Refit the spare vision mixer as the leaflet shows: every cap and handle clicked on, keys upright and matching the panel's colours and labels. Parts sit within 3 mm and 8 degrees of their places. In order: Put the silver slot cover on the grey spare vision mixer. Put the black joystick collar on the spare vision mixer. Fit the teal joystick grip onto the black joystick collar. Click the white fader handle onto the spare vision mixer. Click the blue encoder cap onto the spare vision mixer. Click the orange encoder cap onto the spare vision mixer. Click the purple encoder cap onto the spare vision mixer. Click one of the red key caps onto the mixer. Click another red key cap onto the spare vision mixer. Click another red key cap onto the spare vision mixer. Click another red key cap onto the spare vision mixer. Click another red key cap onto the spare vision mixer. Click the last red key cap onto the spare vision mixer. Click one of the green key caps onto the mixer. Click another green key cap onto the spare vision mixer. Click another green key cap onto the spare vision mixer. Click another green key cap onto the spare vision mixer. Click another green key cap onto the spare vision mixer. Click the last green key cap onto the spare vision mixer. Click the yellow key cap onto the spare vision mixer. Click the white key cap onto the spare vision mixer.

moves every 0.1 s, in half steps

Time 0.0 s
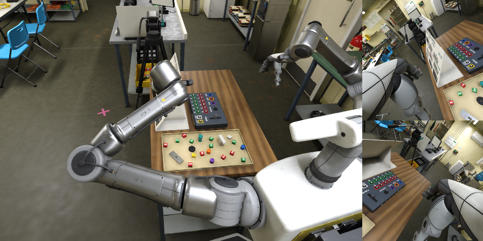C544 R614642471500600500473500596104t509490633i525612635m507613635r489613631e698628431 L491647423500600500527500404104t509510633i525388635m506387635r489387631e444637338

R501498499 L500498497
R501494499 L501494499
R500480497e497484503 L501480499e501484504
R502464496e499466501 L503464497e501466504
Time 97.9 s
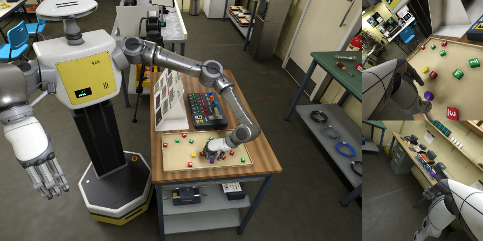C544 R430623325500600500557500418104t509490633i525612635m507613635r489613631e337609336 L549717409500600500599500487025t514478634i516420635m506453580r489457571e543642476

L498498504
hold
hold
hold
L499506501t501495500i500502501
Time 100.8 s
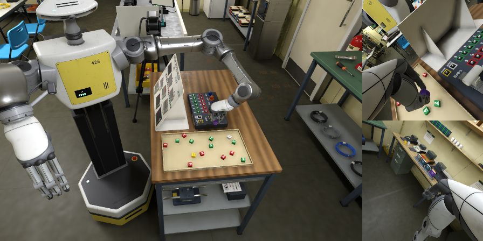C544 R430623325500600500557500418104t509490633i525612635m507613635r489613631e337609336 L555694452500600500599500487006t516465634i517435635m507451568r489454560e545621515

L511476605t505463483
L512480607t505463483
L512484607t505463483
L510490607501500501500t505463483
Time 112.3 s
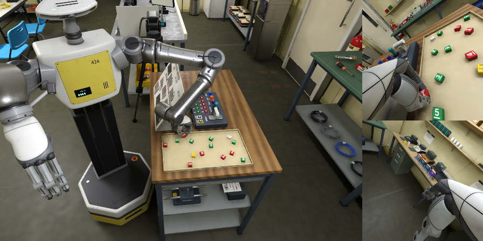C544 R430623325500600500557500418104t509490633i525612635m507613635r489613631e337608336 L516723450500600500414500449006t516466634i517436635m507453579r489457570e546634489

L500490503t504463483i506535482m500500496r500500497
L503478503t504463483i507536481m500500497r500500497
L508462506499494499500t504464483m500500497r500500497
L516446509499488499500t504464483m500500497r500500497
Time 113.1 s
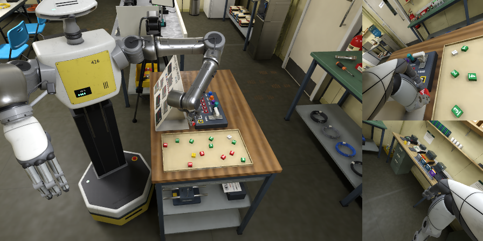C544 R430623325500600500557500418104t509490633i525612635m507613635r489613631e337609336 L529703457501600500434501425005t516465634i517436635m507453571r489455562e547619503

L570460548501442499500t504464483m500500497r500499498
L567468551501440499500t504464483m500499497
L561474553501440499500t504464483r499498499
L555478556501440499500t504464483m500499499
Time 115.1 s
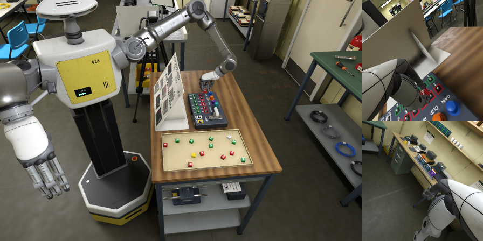C544 R430623325500600500557500418104t509490633i525612635m507613635r489613631e337609336 L547704529495600501600505498005t516465634i517436635m507451568r488453560e524595551

L472532549499468499500t504464483
L479530537500478500500t504464483
L486524520499486501500t504464484
L492518509t504464484
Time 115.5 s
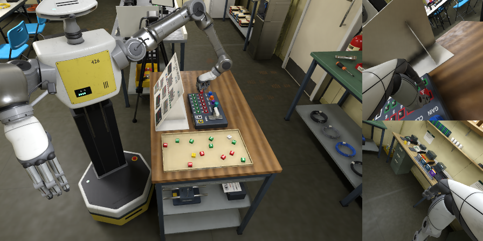C544 R430623325500600500557500418104t509490633i525612635m507613635r489613631e337609336 L544710536495600500599505513005t516465634i517436635m507451568r488453560e523595553

L494508503t504464483
Lt504464483
L497498500t504464483
Lt504464484
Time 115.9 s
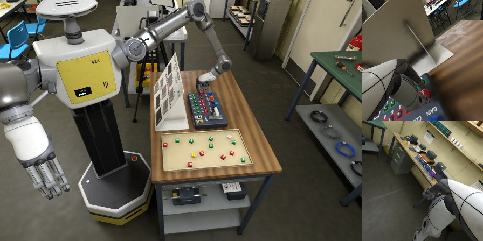C544 R430623325500600500557500418104t509490633i525612635m507613635r489613631e337609336 L543711536495600499599505513005t516465634i517436635m507451568r488453560e523595552

Lt504464484
L496500498500496497500t504464483
L493502495500494497500t504464483
L495502497t504464483
L496504498t504464484
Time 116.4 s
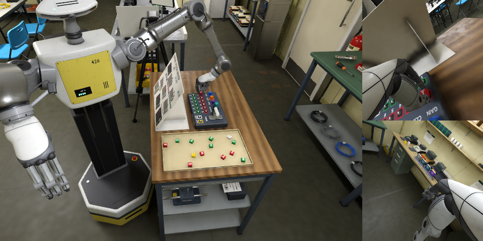C544 R430623325500600500557500418104t509490633i525612635m507613635r489613631e337609336 L543712535496600500599504515005t516465634i517436635m507451568r488453560e523595553

L497510500t504464484
L497514500t504464484
L499514501t504464484
L499514501t504464484
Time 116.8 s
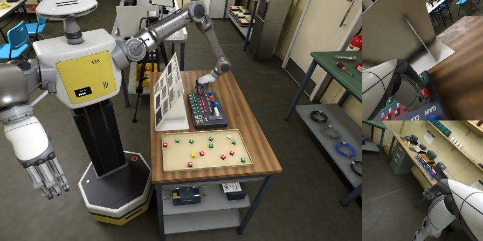C544 R430623325500600500557500418104t509490633i525612635m507613635r489613631e337609336 L543714535496600500599504516005t516465634i517436635m507451568r488453560e524597552

Lt504464484
L499512501500500500500t504464483
L499506501t504464483
L499500501t504464483
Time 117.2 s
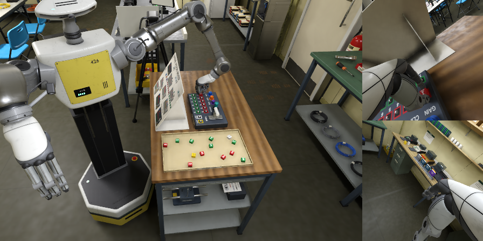C544 R429623325500600500557500418104t509490633i525612635m507613635r489613631e337609336 L543714535497600500599503516005t516465634i517436635m507451568r488453560e524597552

L499494501t504464483
L499490501t504464484
Lt504465484
L497496500t504465484
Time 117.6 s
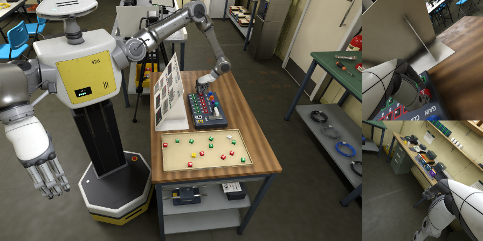C544 R430623325500600500557500418104t509490633i525612635m507613635r489613631e337609336 L543714535496600500599504516005t516465634i517435636m507451568r488453560e524597552

Lt504465484
L499496501t504464484
Lt504464484
Lt504465484
Lt503473489i505529487
L497498500t501490497i502510497
Lt500501500i500499500
hold
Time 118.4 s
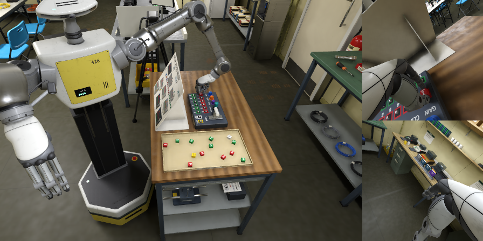C544 R430623325500600500557500418104t509490633i525612635m507613635r489613631e337609336 L543714535496600500599504516007t516466634i518434636m507451568r488453560e524597552

L499496501
Lt500500499i500500499
L497494500t500502500i500498500
L497488500t499506500i499494499m500501503r500501503
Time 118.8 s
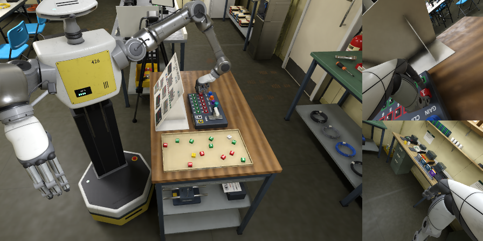C544 R430623325500600500557500418104t509490633i525612635m507613635r489613631e337609336 L543713535496600500599504516010t516468634i517431636m507451568r488453560e524596552

L497482500i499493499m500501505r501503506
L496480498i499496500m500501508r501503507
L497478494t500501500m500501508r500502507
L495470480m499500506
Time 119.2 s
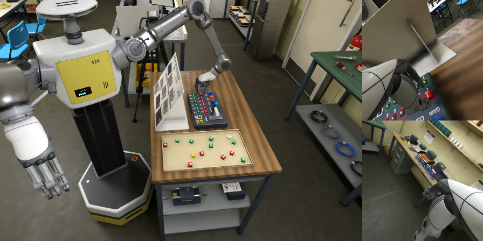C544 R430623325500600500557500418104t509490633i525612635m507613635r489613631e337609336 L543709534496600500599504516017t515472634i516426636m507453577r489457569e522594553

L495462461500498500500i500501500m499500503r500500503e490492509
L494460436m500500502
L494462415500498500500m500500502
L493470405500498500500r500500501
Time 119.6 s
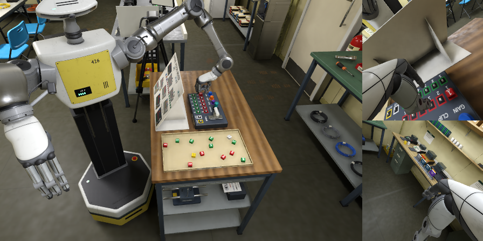C544 R430623325500600500557500418104t509490633i525612635m507613635r489613631e337609336 L542701519497600500598503517017t515472634i516426636m507453580r489457571e521592554

L493478399499496499500
L490484396
L492486395500496500500
L492490395
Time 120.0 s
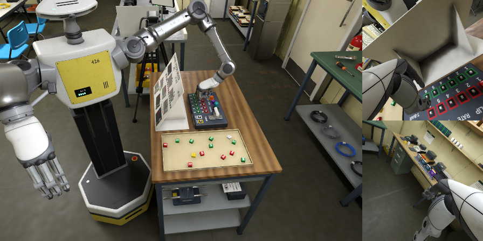C544 R430623325500600500557500418104t509490633i525612635m507613635r489613631e337609336 L542698497497600501598502520017t515472634i516426636m507453580r489457571e525596550

L492494395499498499500
L490496396499498499500
L490498396499496499500
L492502398
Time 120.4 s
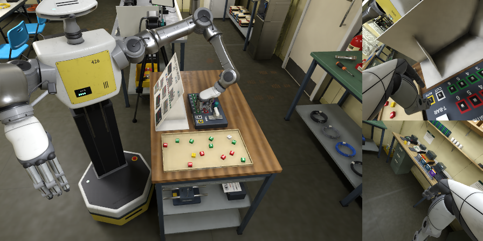C544 R430623325500600500557500418104t509490633i525612635m507613635r489613631e337608336 L541698474498600501598502521017t515472634i516426636m507453580r489457572e533604541

L493504396499496499500
L492508395e535538434
L490510396499496499500e532538428
L490514396e530540422
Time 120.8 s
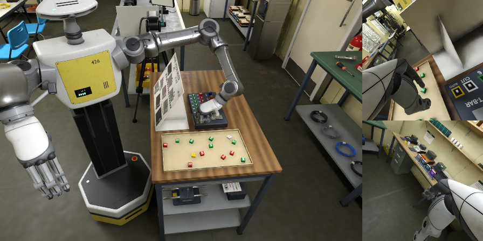C544 R430623325500600500557500418104t509490633i525612635m507613635r489613631e337609336 L540701452498600501597501524017t515472634i516426636m507453580r489457572e541613528

L493518399499498499500e526542421
L491526400497498497500e522544416
L491532403497496497500e517542417
L492538416
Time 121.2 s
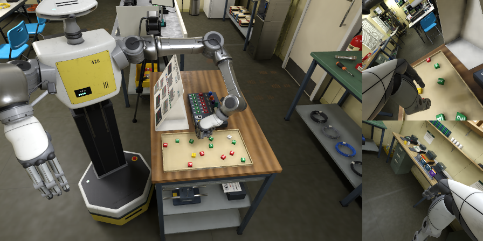C544 R430623325500600500557500418104t509490633i525612635m507613635r489613631e337608336 L539707430499600500597501526017t515472634i516426636m507453580r489457572e546622510

L494542433499498499500
L496544453
L496542471
L498532489
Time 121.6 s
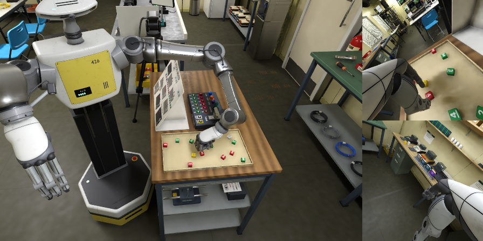C544 R430623325500600500557500418104t509490633i525612635m507613635r489613631e337608336 L539716421499600501597501526017t515472634i516426636m507453580r489457572e547630499

L499518499
L499508501
hold
hold
hold
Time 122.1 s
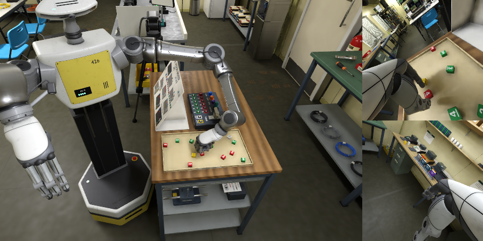C544 R430623325500600500557500418104t509490633i525612635m507613635r489613631e337608336 L539718420499600500596501526017t515472634i516426636m507453580r489457572e547632498

L499500499
L499504499499500499500
L499508499
L499510499
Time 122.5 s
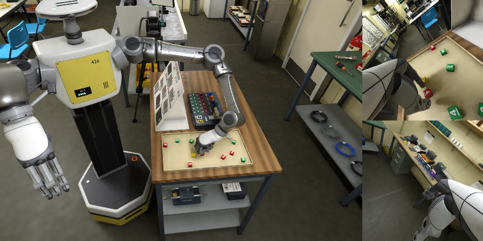C544 R430623325500600500557500418104t509490633i525612635m507613635r489613631e337608336 L539720420500600500597500526017t515472634i516426636m507453580r489457572e546632497

L497512500
L499512501
L499510501
L499508501
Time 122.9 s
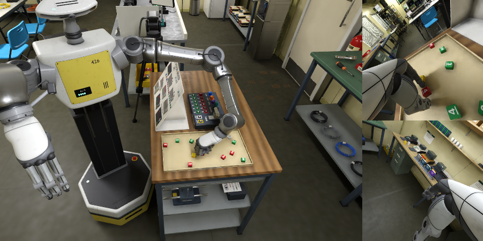C544 R430623325500600500557500418104t509490633i525612635m507613635r489613631e337608336 L539722420500600500596500526017t515472634i516426636m507453580r489457572e546634497

hold
hold
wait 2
Li500502500
Lt501496501i500506500
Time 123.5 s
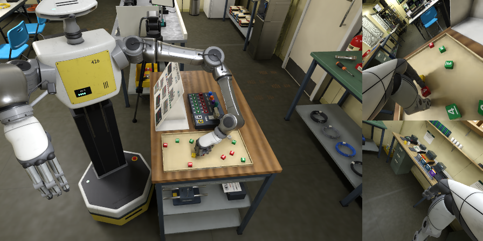C544 R430623325500600500557500418104t509490633i525612635m507613635r489613631e337608336 L539723420500600500596500526016t515472634i516427636m507453580r489457572e546634497

hold
Lt501496500i500506500
Lt501494500i501506500
Li501506500
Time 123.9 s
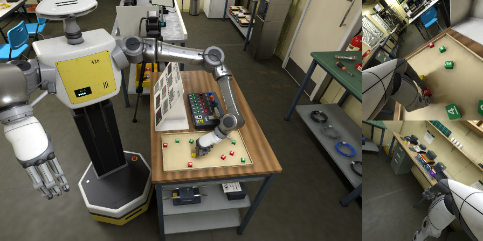C544 R430623325500600500557500418104t509490633i525612635m507613635r489613631e337608336 L539723420500600500596500526008t516467635i517433636m507453580r489457572e546634497

Lt500499500i500502500
Lt501487495i502515494m500500498r500500498
Lt503473489i505528487m500500496r500500497
Lt505462483i507536481r500500497
